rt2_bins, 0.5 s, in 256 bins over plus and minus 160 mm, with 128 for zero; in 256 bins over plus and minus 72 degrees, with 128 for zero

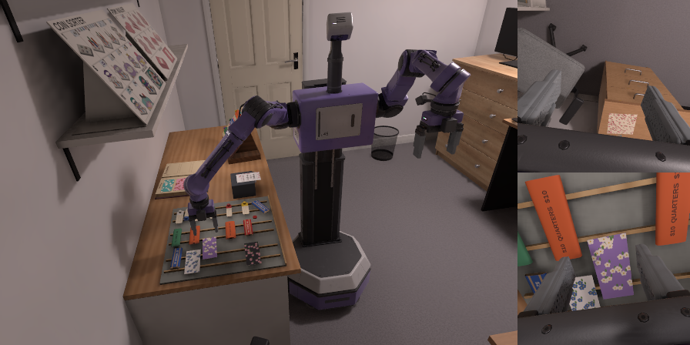R 401 -604 73, 0 0 -100, -3 100 0, 72. L 588 139 410, 0 0 -100, 0 100 0, 94. Base. Camera 1396 -439 884, -86 5 -51, 11 99 -8

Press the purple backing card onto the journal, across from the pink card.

0 144 133 125 128 128 129 60 128 128 128 128 128 128 0 128 128 128
